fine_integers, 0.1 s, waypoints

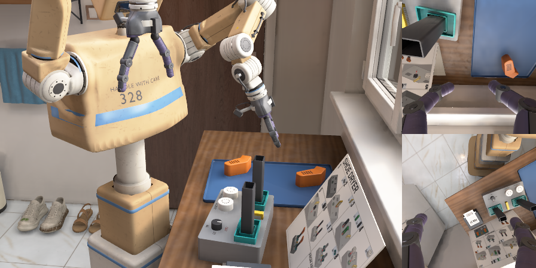R 342 -225 1363, 0 0 -100, 0 100 0, 126, tips 0 -74 146, 0 74 147. L 421 225 1089, 34 23 -91, -58 81 -2, 53, tips 0 39 146, 0 -31 146. Base. Camera 1060 -906 1626, -59 71 -38, 77 64 -1
34221,-22528,136332,-9,-31407,-29,12610,0,-7438,14612,0,7365,14673,42058,22509,108862,-8423,25983,1597,5294,0,3854,14588,0,-3100,14563,0,0,0

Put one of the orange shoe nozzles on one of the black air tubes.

34175,-22578,136341,-6,-31418,-20,12610,0,-7436,14613,0,7360,14675,43093,28023,106502,-9631,25817,1767,3437,0,2354,14388,0,-1700,14263,-11,56,-8
